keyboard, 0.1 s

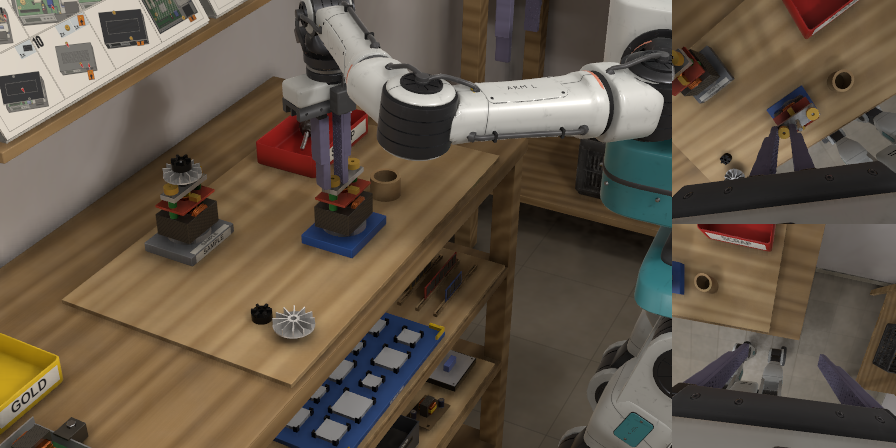R 283 750 1737, 0 100 0, 46 0 89, 128. L -27 829 1429, 0 100 0, 83 0 55, 19. Base. Camera 955, -1 54 84, 100 3 0

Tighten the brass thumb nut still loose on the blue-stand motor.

L> e12 x9
